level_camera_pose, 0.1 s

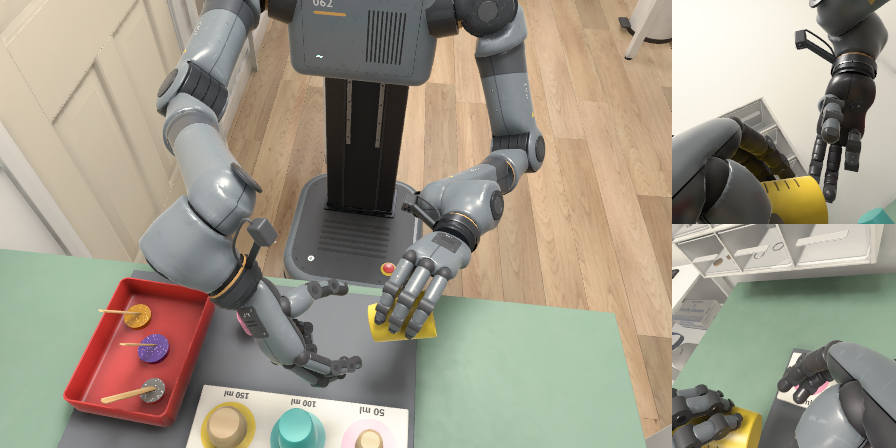R 8 576 283, 76 54 36, 10 45 -89, 74, tips 17 2 124, 28 92 125, 6 92 125, -13 40 67. L 73 587 303, -48 52 -71, 25 85 46, 44, tips 17 -11 124, 26 -72 124, 6 -73 124, -15 -70 121. Camera 752, 0 79 61, 100 0 0
R502644321576554536510545411074t500500500i500500500m500500500r500500500 L518647326452552429525585546044t500500500i500500500m500500500r500500500

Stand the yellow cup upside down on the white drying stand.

R503645321576554537511545411065t500505500i500496500m500495500r500500499 L518647326452552429525585546030t500482498i499509498m500505499r500502500
